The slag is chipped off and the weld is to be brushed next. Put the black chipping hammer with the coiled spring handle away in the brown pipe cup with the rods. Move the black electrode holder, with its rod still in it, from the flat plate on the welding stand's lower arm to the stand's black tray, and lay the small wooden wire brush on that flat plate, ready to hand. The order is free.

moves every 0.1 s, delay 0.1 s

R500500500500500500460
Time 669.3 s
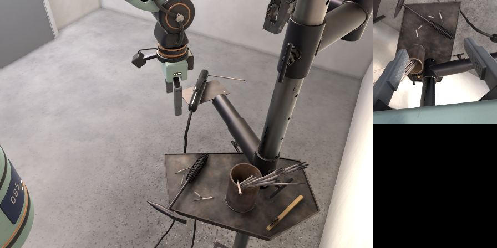C544 R494627395500600500473500596080e422512366

R500504499500498500460
R500511497500496500460
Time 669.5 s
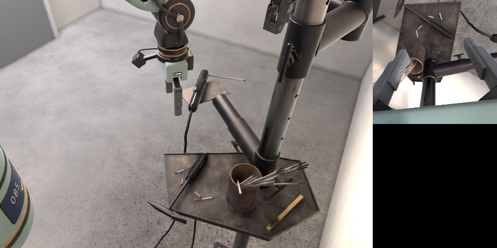C544 R494627395500600500473500596080e422512366

R501524493500491500500
R502540489500486500460
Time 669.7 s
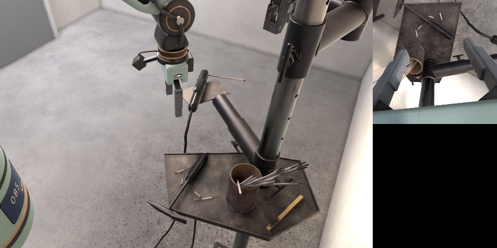C544 R494629394500600500471500596071e422513366

R504556485500480500468
R504568483500475500500
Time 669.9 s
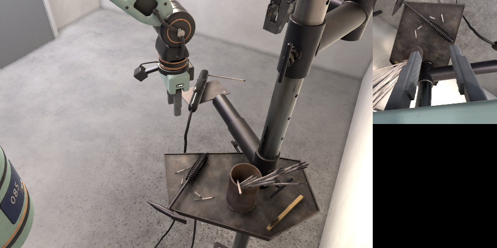C544 R494636392500600500463500593034e425515366

R505574481500473500500
R504577480500472500500
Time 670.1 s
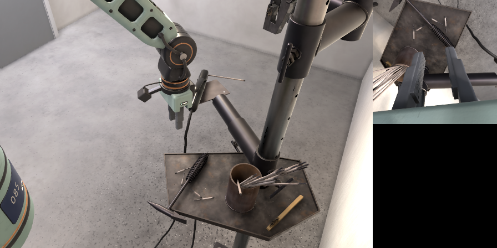C544 R495648389500600500449500586027e431520365

R504578480500472499500
R504578480501472499500
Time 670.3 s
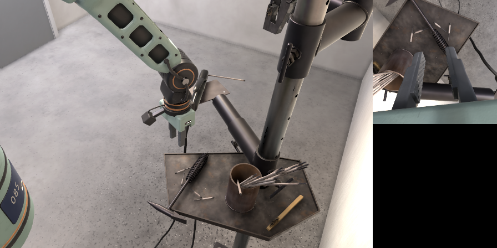C544 R496661386499600500436500577027e438527363

R504574483501474499500
R504569485500478500500
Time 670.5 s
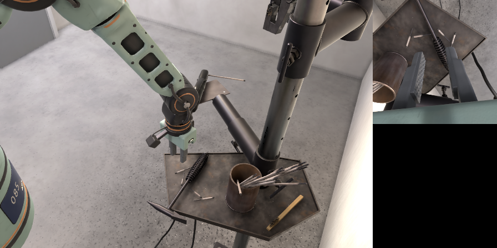C544 R497674383500600500424500565027e445535361

R502556490500485500500
R501541494500491499500
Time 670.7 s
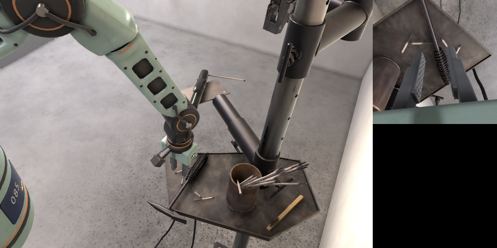C544 R497686380499600500416500555027e450544359

R500524497500496499500
R500511498500498499500
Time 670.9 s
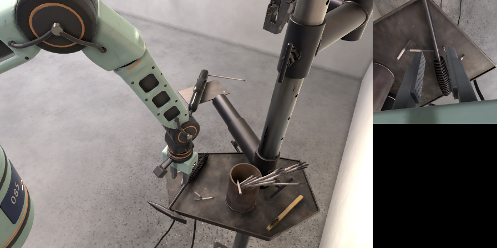C544 R498693379500600500414500551027e454550359

hold
hold
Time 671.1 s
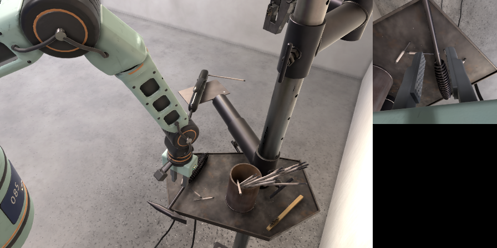C544 R498695379500600500413500550027e454552359

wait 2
R500500500
R500505500
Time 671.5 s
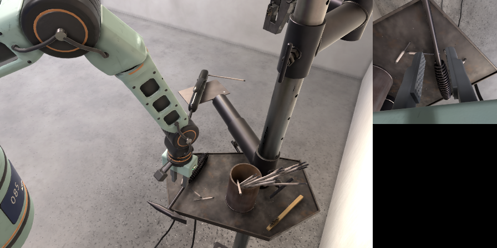C544 R498695379500600500413500550027e454552359

R500511500
R499522499500499500500
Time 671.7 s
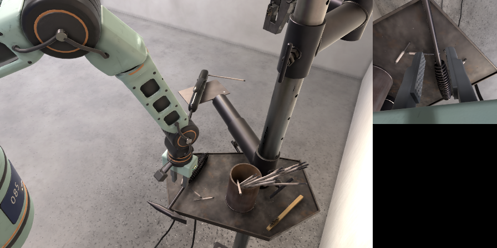C544 R498695379500600500413500550027e455553359

R499531499
R500534499
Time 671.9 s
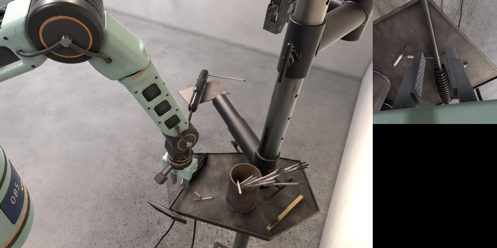C544 R498699379500600500413500549027e456555360

R499531499
R500522500
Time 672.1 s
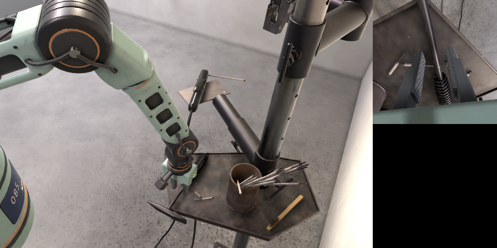C544 R497705379500600500413500549027e457560360

R499513500
R500506500
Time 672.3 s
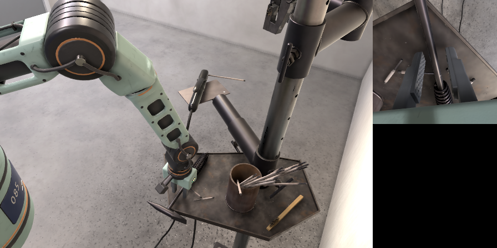C544 R497709379500600500413500549027e458564361

hold
hold
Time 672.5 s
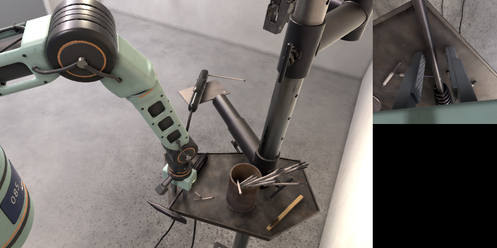C544 R497710379500600500413500549027e459565361

R500500500500500500473
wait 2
R499499500
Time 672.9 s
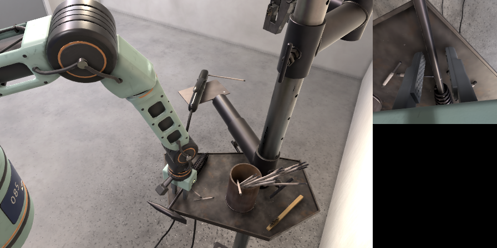C544 R498710379500600500413500549027e459565361

hold
hold
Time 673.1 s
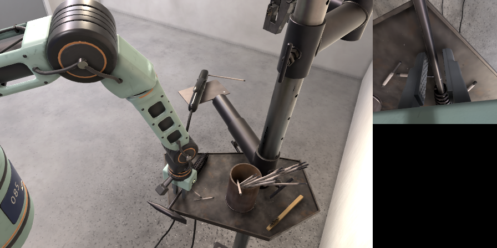C544 R498710379500600500413500549009e459565361

R500498500
R500494500
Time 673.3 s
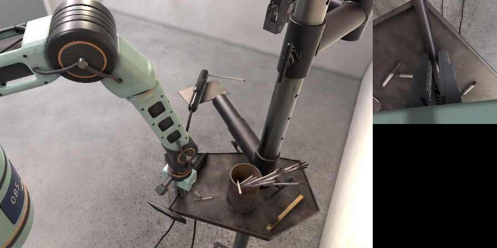C544 R497710379500600500413500549009e459565361

R500487500
R500477500
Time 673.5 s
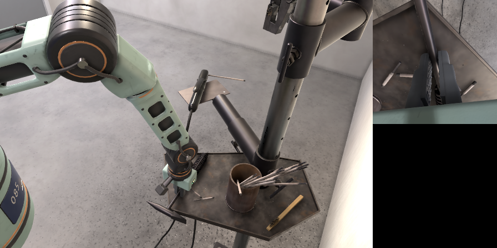C544 R497710379500600500413500549009e459565361

R500471500
R500470500
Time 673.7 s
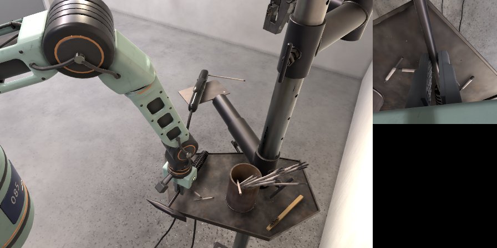C544 R498706379500600500413500549009e458563361

R499476500
R499485500
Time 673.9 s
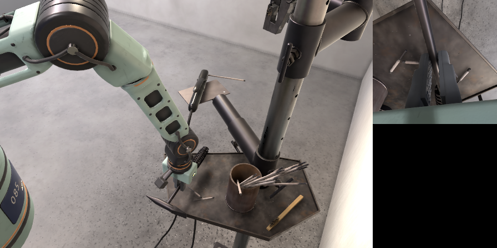C544 R498701379500600500413500549009e457559360

hold
R500497499
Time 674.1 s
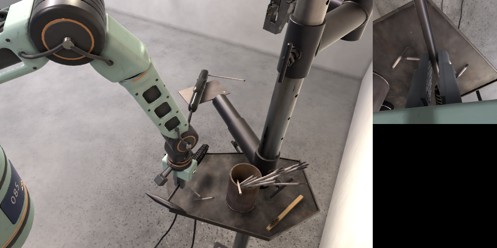C544 R497699379500600500413500549009e456556360

hold
hold
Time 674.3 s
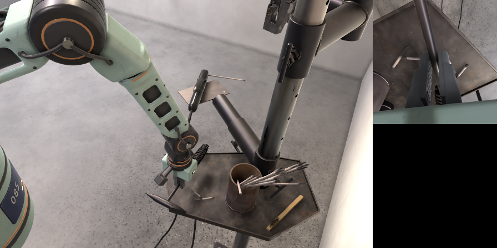C544 R497699379500600500413500549009e456556360

hold
R502493499498497500500
R506487498494495499500
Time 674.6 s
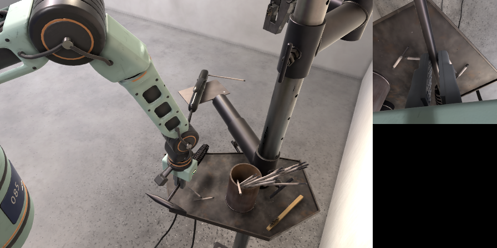C544 R498699379500600500413500549009e456556359

R514474496488490498500
R520463495483486497500
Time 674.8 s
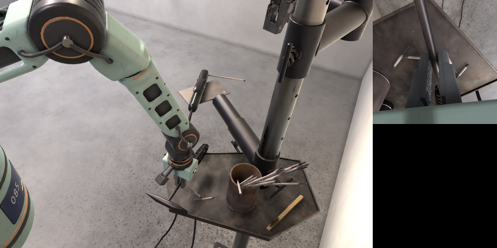C544 R498698378500600498412501547009e455555361

R527451493478481497500
R531444492474479496500
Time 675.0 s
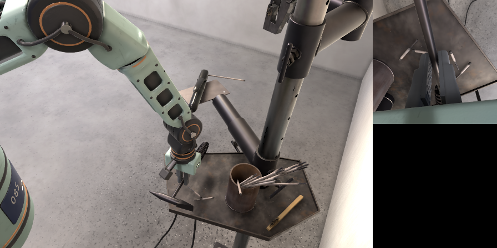C544 R501693377502599489409506540009e453552366

R534439491472477496500
R535437492471476495500
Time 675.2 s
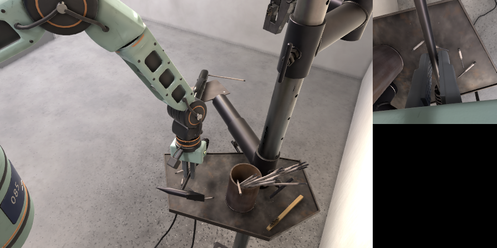C544 R506684376506597476405512527009e450549374

R536436492471476496500
R536435492471476496500
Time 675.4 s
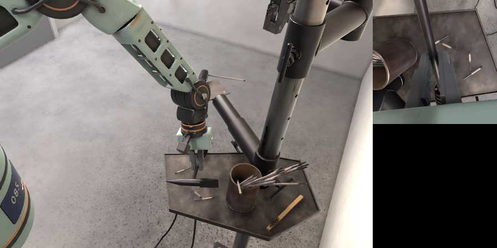C544 R512674375512592462402518511009e446546381

R537435493471476495500
R538436494471476495500
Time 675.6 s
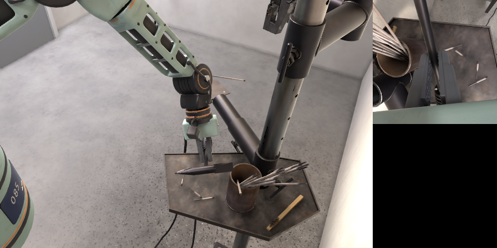C544 R518663373521584449402521494009e443545386

R539438493470478495500
R539441490469481494500
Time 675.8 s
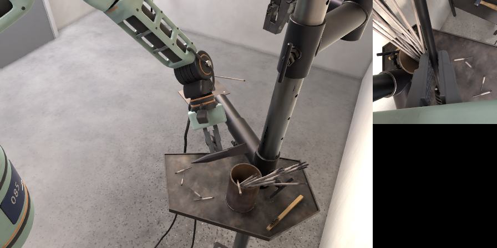C544 R525653372531574440405521477009e440543391

R541449484468486493500
R542458479468490492500
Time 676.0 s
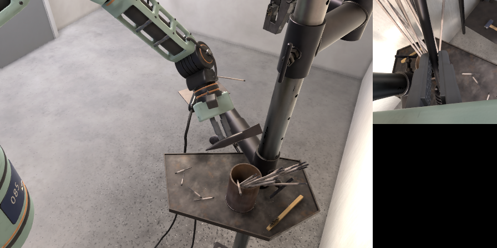C544 R531643371540562432409518463009e438544395

R540472474472494492500
R536488471478496493500
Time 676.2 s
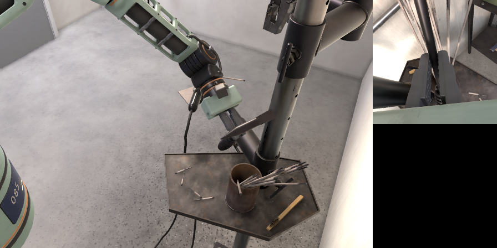C544 R538636368547547425413514453009e438548399

R528507474487497495500
R519522479495498497500
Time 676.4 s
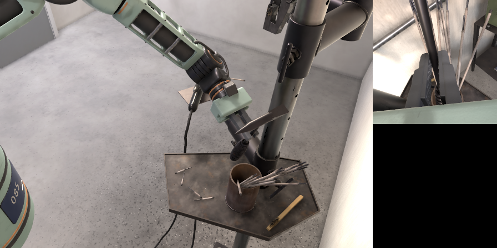C544 R545633363551534421414511450009e440555401

R510534488502498499500
R504539494505499501500
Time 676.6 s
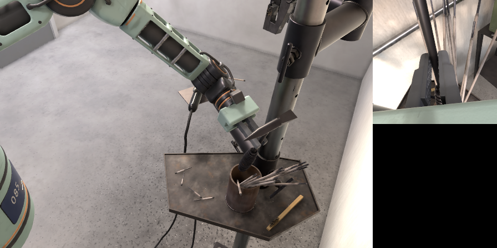C544 R549636359553529420415510448009e442561401

R500540499506499501500
R499535501506499501500
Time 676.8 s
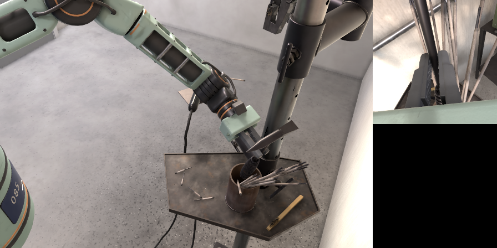C544 R550642358553531421416511447009e444564400

R499527501
R499518500503500500500
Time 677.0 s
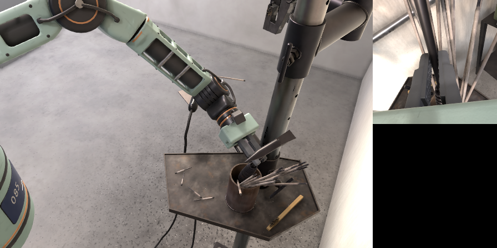C544 R550649358553534423416513448009e446568400

hold
R499503500501500500500
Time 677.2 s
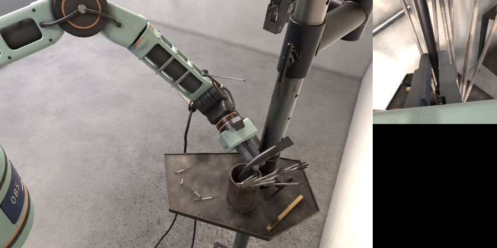C544 R550653358553536423416513448009e446570400

hold
hold
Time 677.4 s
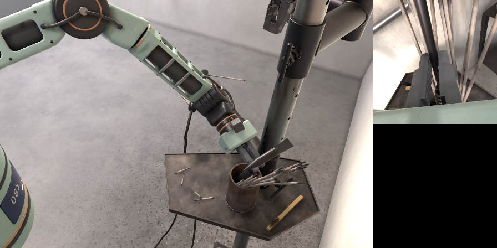C544 R550654358553536423416514448009e447570400

hold
hold
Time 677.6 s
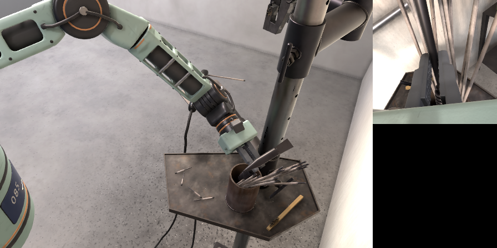C544 R550654358553536424416514448009e447570399

hold
hold
